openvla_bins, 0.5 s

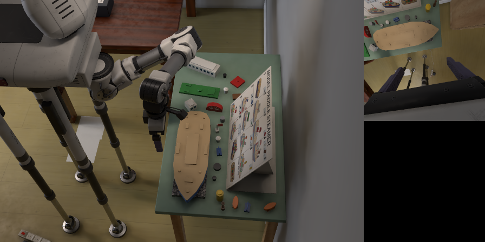R -69 41 1431, 7 58 81, -6 81 -58, 109. Base. Camera 1528, -7 -58 -81

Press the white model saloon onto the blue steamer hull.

145 94 184 123 89 72 153 128 128 128
